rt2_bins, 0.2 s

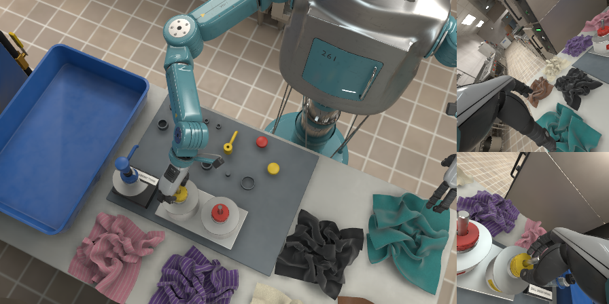R 618 -277 1068, -8 -1 -100, 96 -26 -7, 32, tips 15 23 124, 24 70 125, 7 71 125. L 381 318 1243, 0 0 -100, -100 0 0, 96, tips 15 12 123, 21 -106 124, 4 -106 125. Base. Camera 868 -6 2198, -34 -16 -93, -43 90 0

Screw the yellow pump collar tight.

0 129 128 125 130 128 173 168 128 128 128 128 128 128 128 128 128 128 128 128 128 128 128 0 128 128 128 128 128 128 128 128 128 128 128 128
